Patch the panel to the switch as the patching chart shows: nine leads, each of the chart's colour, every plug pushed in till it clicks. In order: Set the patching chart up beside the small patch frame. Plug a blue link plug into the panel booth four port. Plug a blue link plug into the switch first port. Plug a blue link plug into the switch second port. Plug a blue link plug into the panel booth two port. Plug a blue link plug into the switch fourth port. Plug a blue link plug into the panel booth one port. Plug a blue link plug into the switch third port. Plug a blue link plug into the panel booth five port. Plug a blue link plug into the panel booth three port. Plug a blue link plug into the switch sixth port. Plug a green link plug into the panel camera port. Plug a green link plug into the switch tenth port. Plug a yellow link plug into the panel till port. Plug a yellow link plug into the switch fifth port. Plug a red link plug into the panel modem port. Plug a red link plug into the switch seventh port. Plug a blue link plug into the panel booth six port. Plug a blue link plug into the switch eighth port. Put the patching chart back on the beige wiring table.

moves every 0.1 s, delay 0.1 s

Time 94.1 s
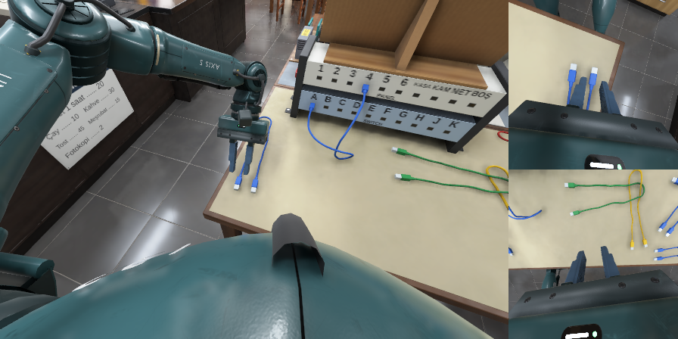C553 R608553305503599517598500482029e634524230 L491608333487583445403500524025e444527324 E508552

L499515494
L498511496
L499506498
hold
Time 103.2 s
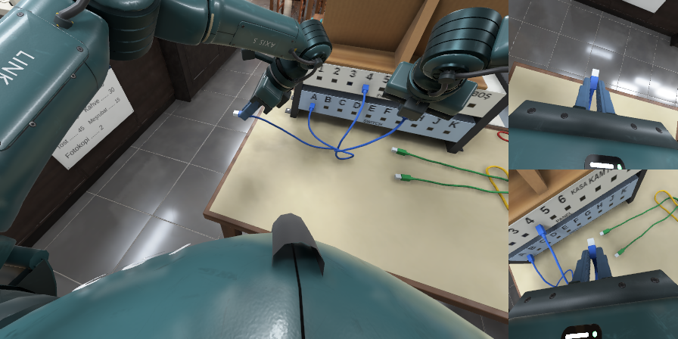C553 R582573346534581548581501441013e615506272 L496586363444581518531501595013e464517319 E508552

R523497504500480500500e526523469 L528493505500525500500
R516499503500486500500 L528493505501525500500
R510499502500492500500 L528493506501525500500
R504500501500496500500 L528493506500525500500
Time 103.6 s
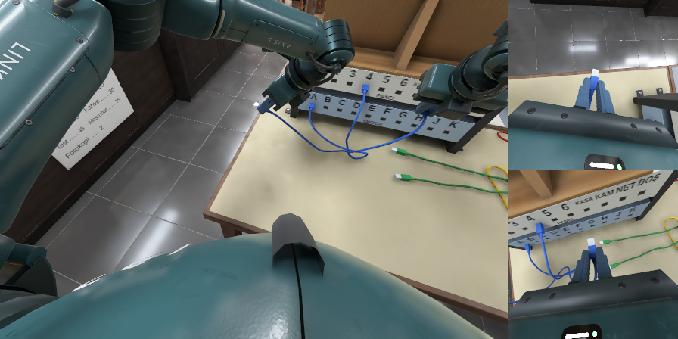C553 R591572348521580556593501464013e625514260 L507583365454580537563500578013e468514317 E508552

L529493505500525500500
L529493505500525500500
L529493505500525500500
L528493505500525500500
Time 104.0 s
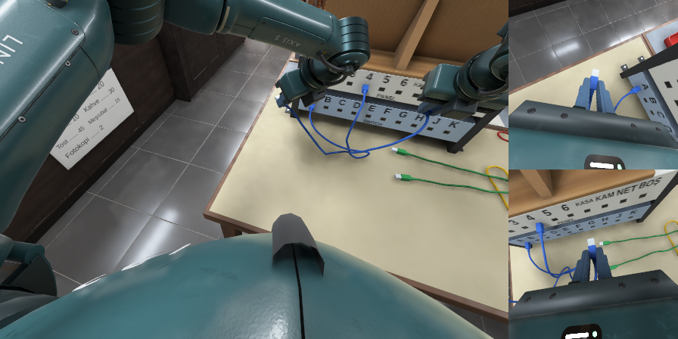C553 R591572348520580556594501466013e627515258 L518581367468580550585501553013e469512316 E508552

L529493505500525499500
L529492505500525499500
L529492504500525500500
L529493504500525500500
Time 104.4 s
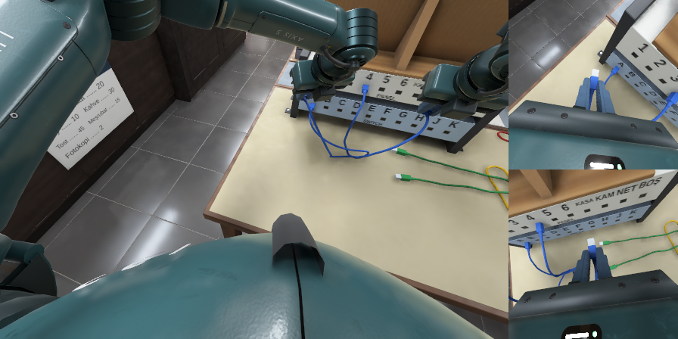C553 R591572348520580556594501466013e627515258 L532577369491581558599500515013e469511316 E508552

L529494504500525499500
L528498505501525499500
L526504504501523499500
L520519503500517500500
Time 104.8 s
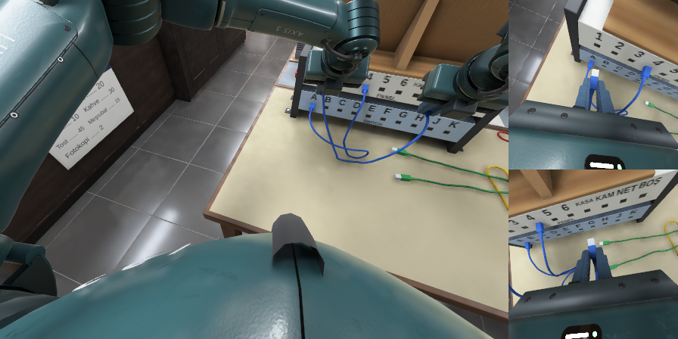C553 R591572348520580556594501466013e627515258 L544575371513580558598500479013e468512316 E508552

L513531503500510500500
L507539503500505500500
L503539504
L502535508
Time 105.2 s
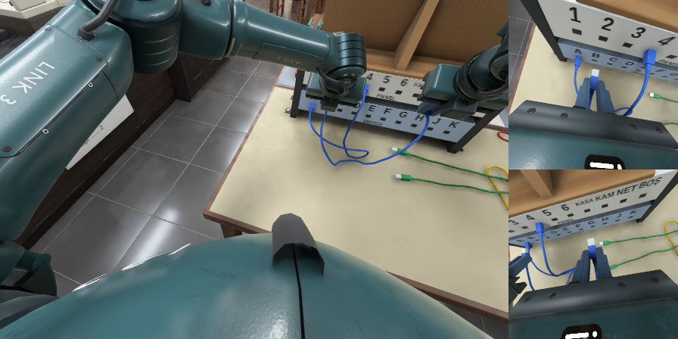C553 R591572348520580556594501466013e626515258 L549588372521581556594500466013e470520318 E508552

L503529511
L504519512
L503511510
L502505505
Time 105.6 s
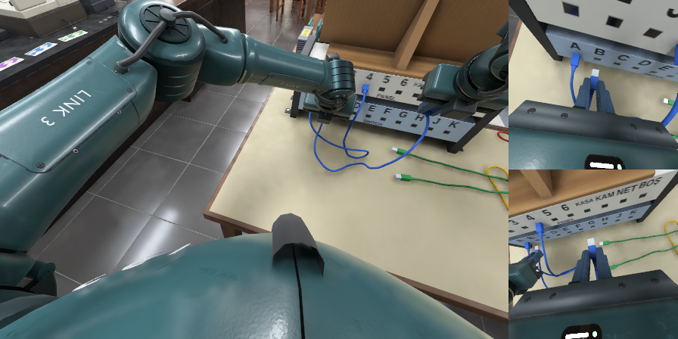C553 R591572348520580556594501466013e626515258 L550599377521581555594499466013e474530318 E508552

hold
hold
hold
hold
L502499506
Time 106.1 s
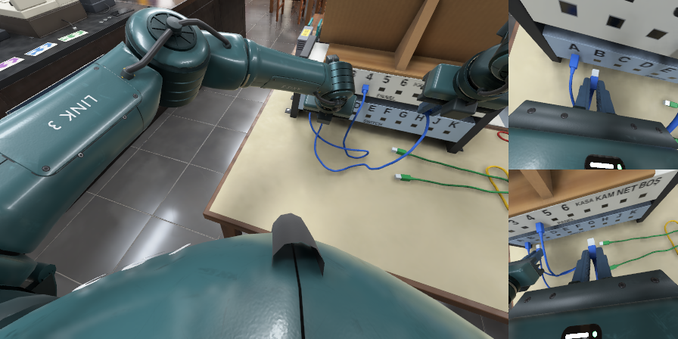C553 R591572348520580556594501466013e626515258 L551600377521581556594499466013e475531318 E508552

L504498511499500500500
L505499512
L505499510
L504500509
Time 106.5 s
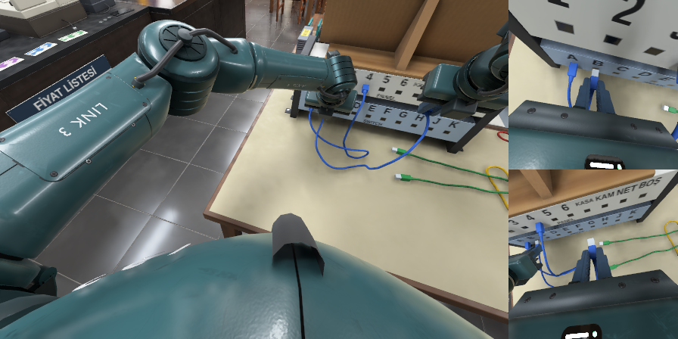C553 R591572348520580556594501466013e626515258 L552600381521581555594499466013e477534317 E508552

L503499508501500500500
L502499507
hold
L501499503
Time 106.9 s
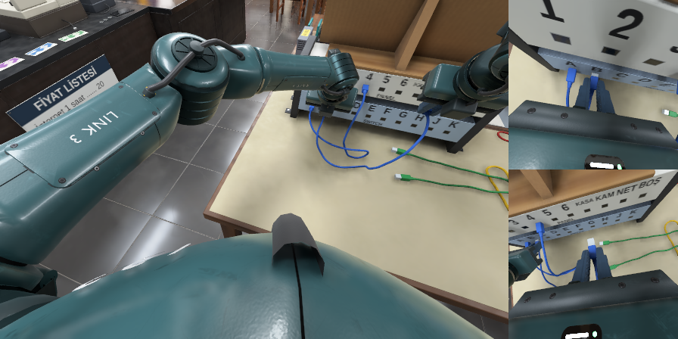C553 R591572348520580556594501466013e627515258 L553600384520582554594499466013e480537315 E508552

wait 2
L502499506
L503499509
L504499511
R501501501 L504499512
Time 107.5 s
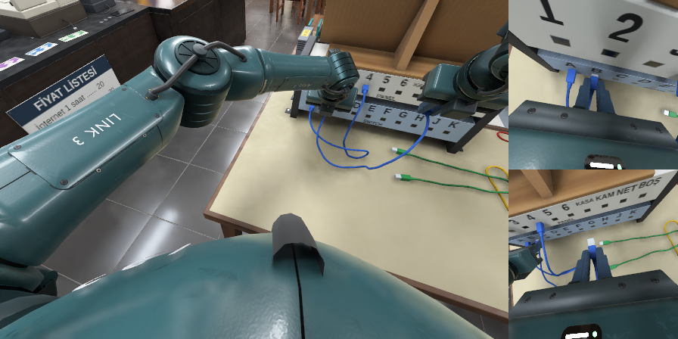C553 R591571348520580556594501466013e627515258 L553600384520582554594499466013e482538315 E508552

L503499509502500499500
hold
hold
hold
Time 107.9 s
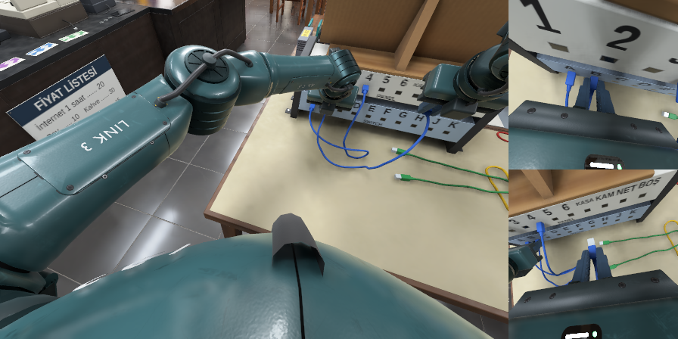C552 R591571348520580556594501466013e627515259 L554600385519583553594500466013e484539314 E508552

L502499506
L501500502
L500500500
L500499500
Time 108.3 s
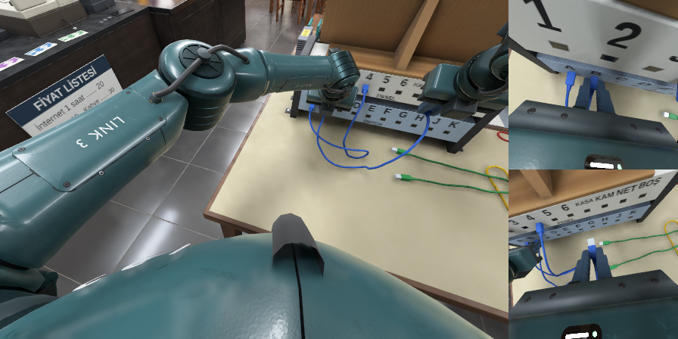C553 R591572348520580556594501466013e627515258 L553600385520582554594500466013e482538314 E508552

hold
L501499501
hold
hold
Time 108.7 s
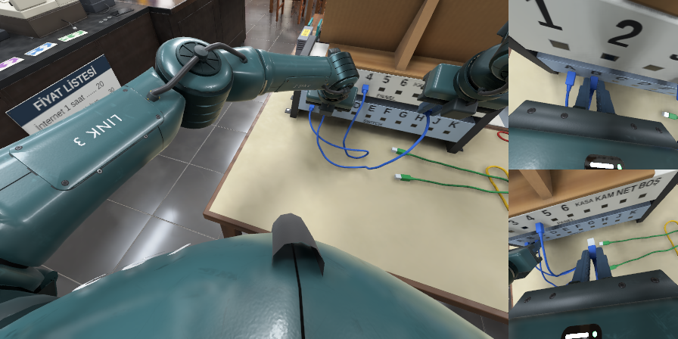C553 R591572348520580556594501466013e627515258 L553600385520581555594499466013e481538315 E508552

hold
L500499501500500500510
L500499501500500500506
hold
L500501500
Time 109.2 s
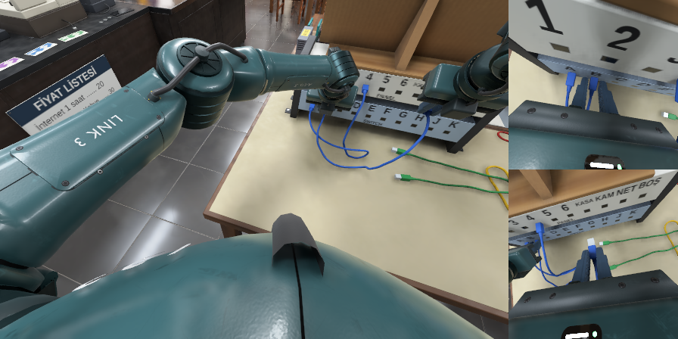C553 R591572348520580556594501466013e627515258 L553599385520581555594499466019e482538314 E508552

L499496497
L497487491
L494476485
L493468481
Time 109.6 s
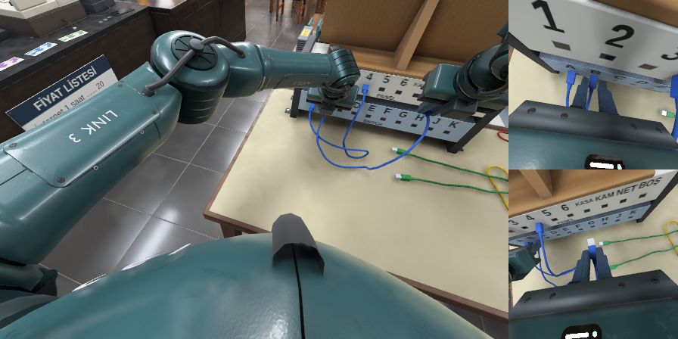C553 R591572348520580556594501466013e626515258 L553597383520581555594499466019e479535316 E508552

L493461480500500500503
L494455482e484462499
R494498503 L491452485499500500505
R485495508 L486452486498500501500
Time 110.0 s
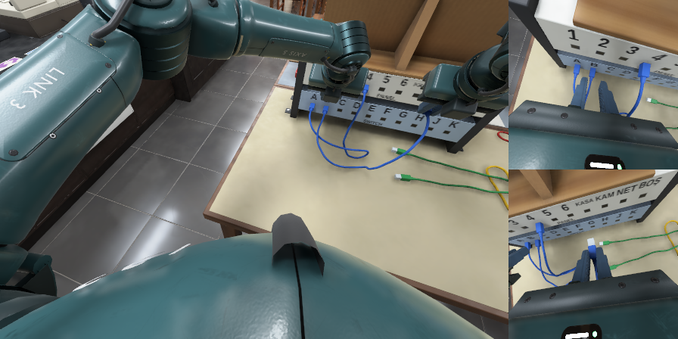C553 R591572348520580556594501466013e627515258 L550581376520581555594500466022e472520317 E508552

R473492515500500499500 L474460487496501501504
R463489521 L461474489494503502500
R457490525e469483538 L451485491492503503500
R454494525 L448490491492503504500
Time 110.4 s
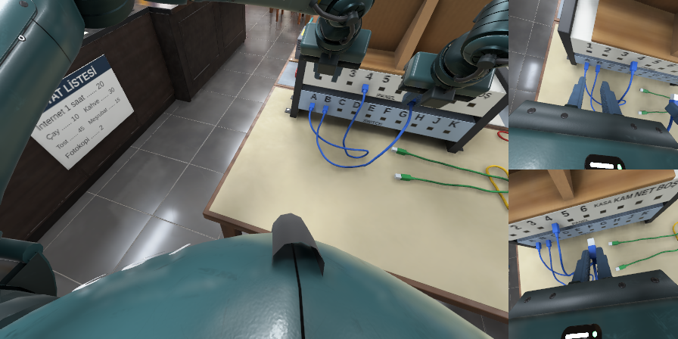C553 R581568354520580556594500466013e620511268 L539565370520583551593500464028e459508317 E508552

R455499525 L447491491492504504500
R455503525 L447492491491504504500
R456508526 L446492491491503504500
R458513527 L446492491491503504500
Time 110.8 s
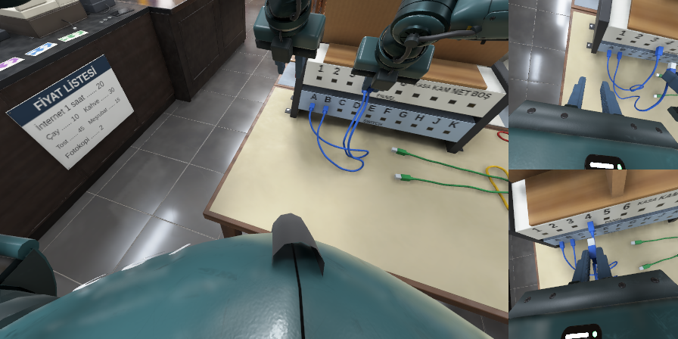C553 R562568364520581556594500466013e605508284 L518561366518590541591500459028e438504317 E508552

R469518527501500500500 L446492491491504504500e459497489
R486521526 L446492491491504505500
R499519521 L446492491492503505500
R504513514 L446491491492503504500
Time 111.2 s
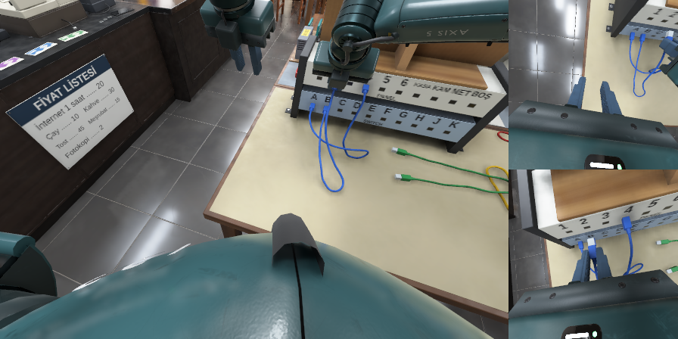C553 R549575375520581556594500465013e592512295 L496557362515595529589500455028e421503313 E508552

R503507507 L450492491492503504500
L456493492493503504500
L466495494495503503500
L478497496496502502500
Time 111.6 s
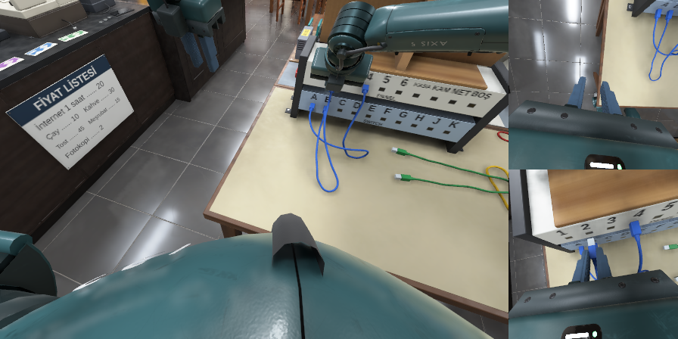C553 R550579379520580556594501466013e591515297 L475554359511598518587500451028e407505307 E508552

L488499498
hold
hold
L500500500
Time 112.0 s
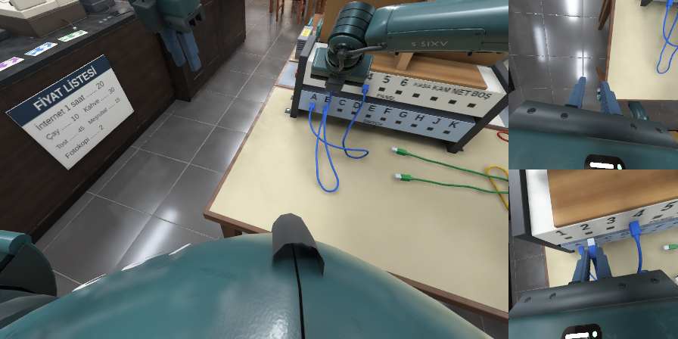C553 R550579379520580556594501466013e591515297 L469553358509598515586500449028e403506305 E508552

hold
R501500503
R503501508
R504501511
R504501511
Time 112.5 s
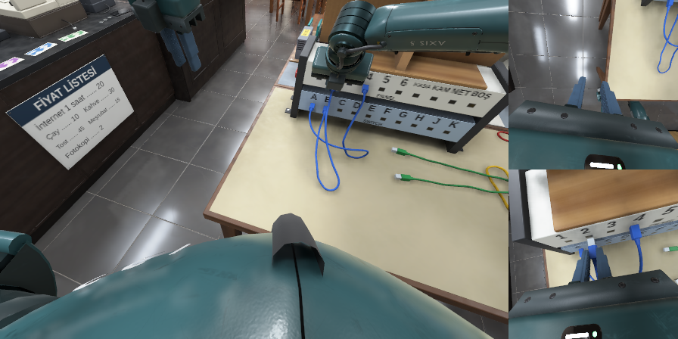C553 R551579381520580556594500465013e590515297 L469553358509598515586500449028e404506306 E508552

R503500510
R504500513
R505500514
R505500514503499499500
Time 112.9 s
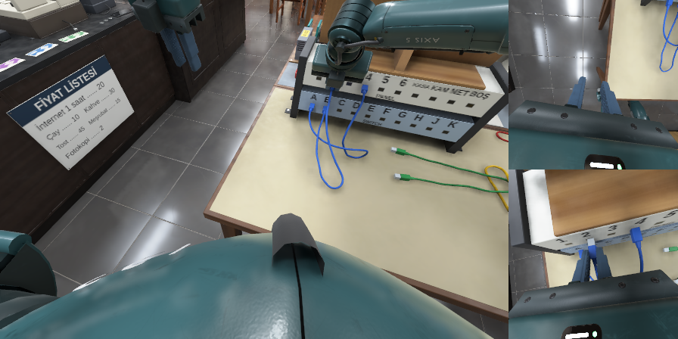C552 R551579383520582553594500465013e589517299 L469553358509598515586500449028e404506306 E508552

hold
hold
hold
R503500509
R501499504505499499500
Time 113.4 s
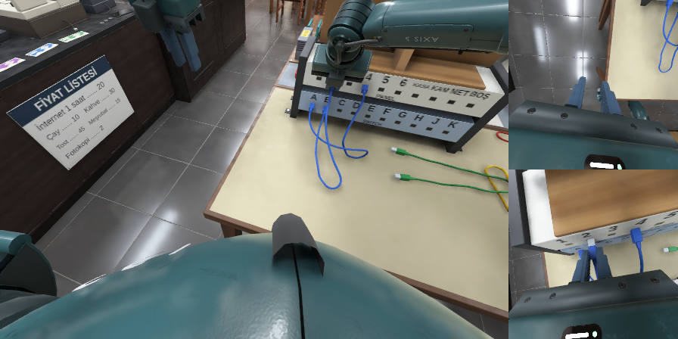C552 R551579383520582553594500465013e589517299 L469553358509598515586500449028e404506306 E508552

R500499503
R500497503
R501497506
R503499508
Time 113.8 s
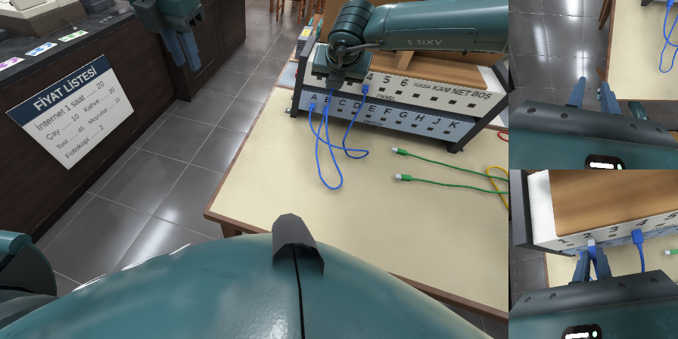C553 R551579382520580556594500466013e589516298 L469553358509598515586500449028e404506306 E508552

hold
R501498504
R501498503502500499500e498496500
hold
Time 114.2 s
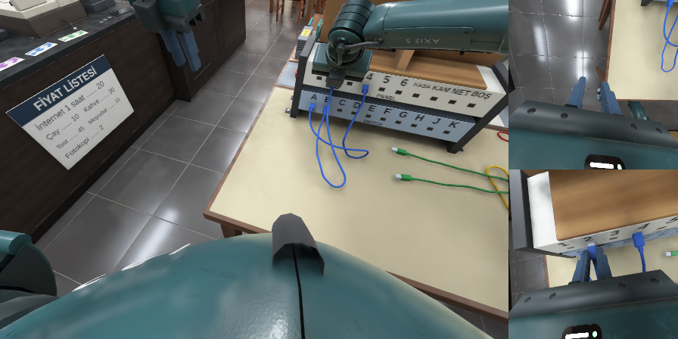C553 R551579384520580556594500466013e589517298 L469553358509598515586500449028e404506306 E508552

hold
R502499506
R503499509
R504500511
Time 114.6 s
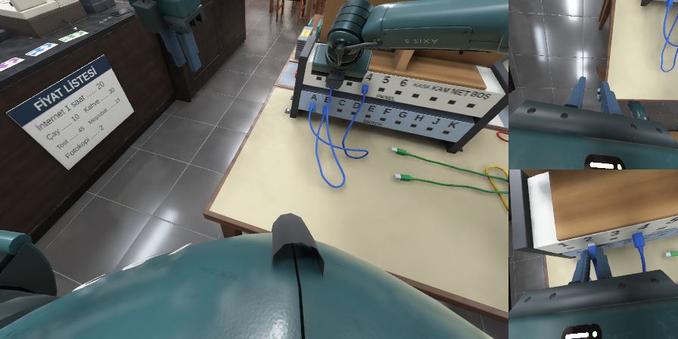C552 R551579384521580556594500466013e588516299 L469553358509598515586500449028e404506306 E508552

R505500512
R504500511
hold
R503500509
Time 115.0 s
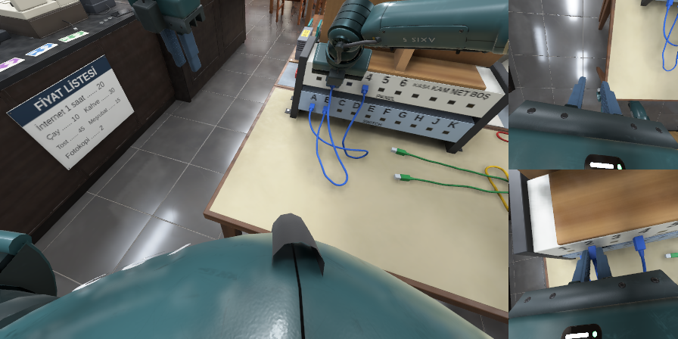C552 R552579386521581555594500466013e588517299 L469553358509598515586500449028e404506306 E508552

hold
R502500505
R501500502
R500500500
R499500499
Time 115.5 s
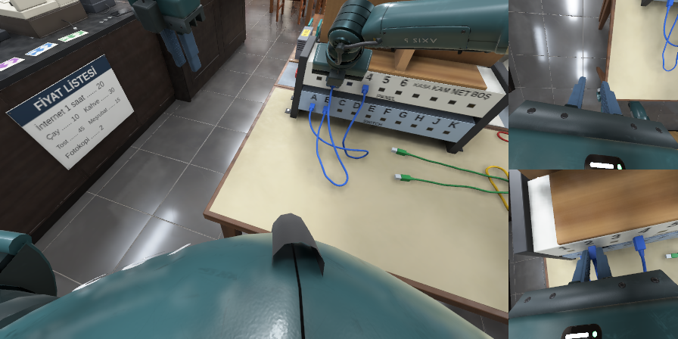C553 R552579385521580556594500466013e588516298 L469553358509598515586500449028e403506306 E508552

R500499500
R500499501
hold
hold
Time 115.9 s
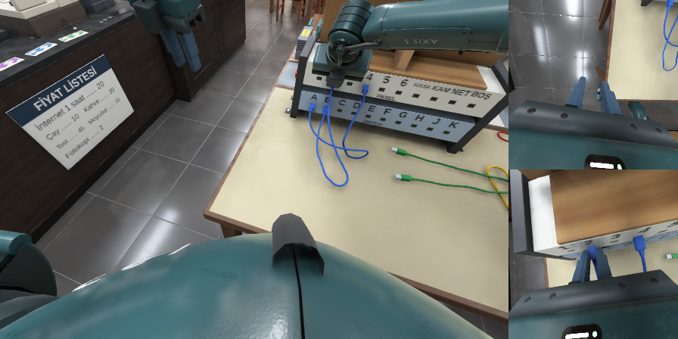C553 R552579385521580557594500466013e588516298 L469553358509598515586500449028e403506306 E508552

R500499501501500500510
R500499501501500500506
R500500501
hold
R500499499500500500504
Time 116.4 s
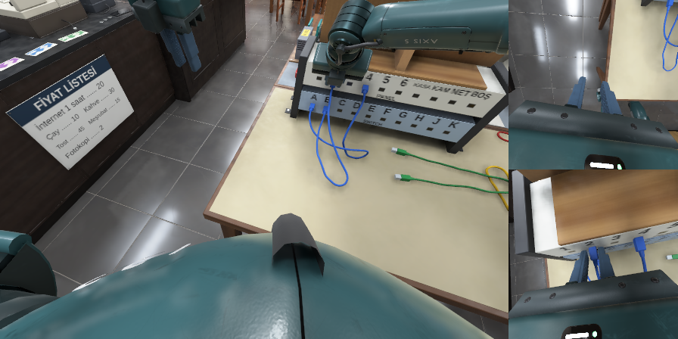C553 R552579386521579558594500466019e588516298 L469553358509598515586500449028e404506306 E508552

R498491493
R495482486
R492476480
R491476478
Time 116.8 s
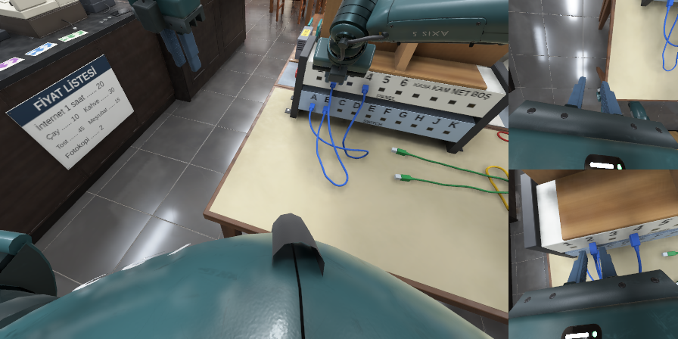C553 R550574382521579558594500466023e589514297 L469553358509598515586500449028e403506306 E508552

R493482482
R496490488
R498496494
hold
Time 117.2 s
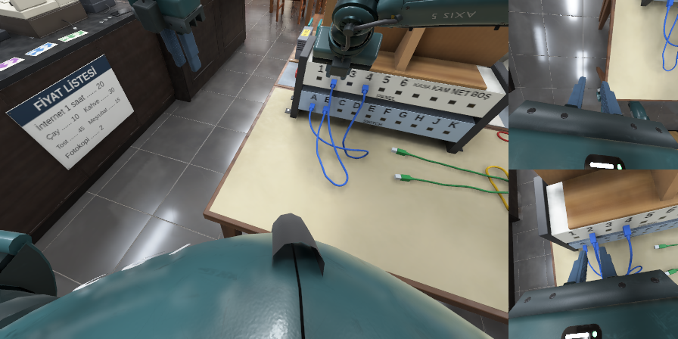C553 R548568375521579558594500466023e591508294 L469553358509598515586500449028e404506306 E508552

R500500500
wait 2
B501498498
B501495496
B502492493
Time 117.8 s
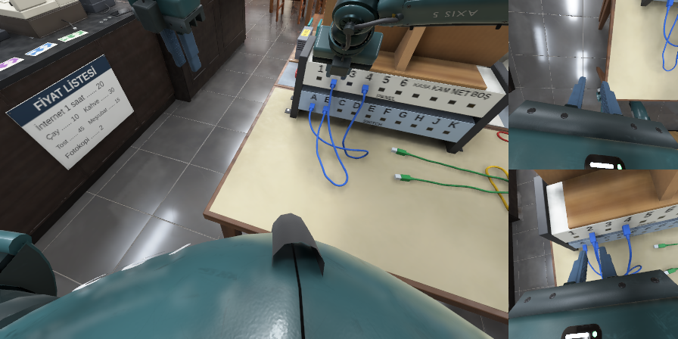C553 R548567375521579558594500466023e592508294 L469553358509598515586500449028e404506306 E508552

B503489491
B504485488
B505482485
B506479483
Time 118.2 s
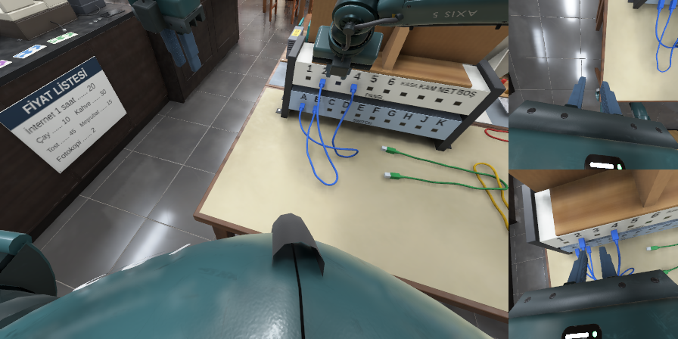C553 R548567375521579558594500466023e592508294 L469553358509598515586500449028e404506306 E508552

B507476481
B507474478
B507471476
B508469474
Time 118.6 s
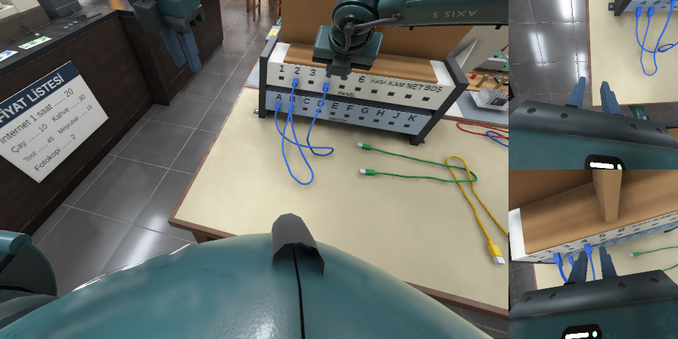C553 R548567375521579558594500466023e592508293 L469553358509598515586500449028e404506305 E508552

B509467473
B509465471
B509463470
B509461468
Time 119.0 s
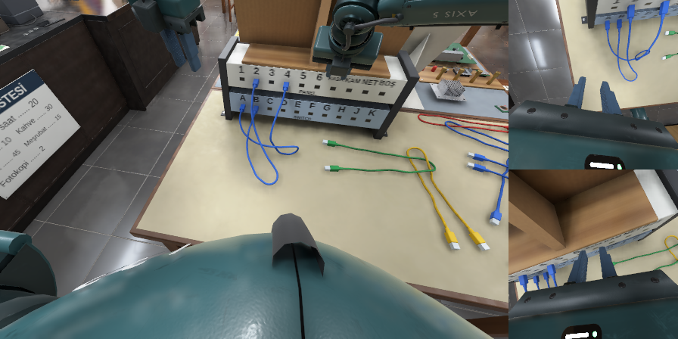C553 R548567375521579558594500466023e592508293 L469553358509598515586500449028e404506305 E508552

B510461467
B510460467
B510460467
B510459467
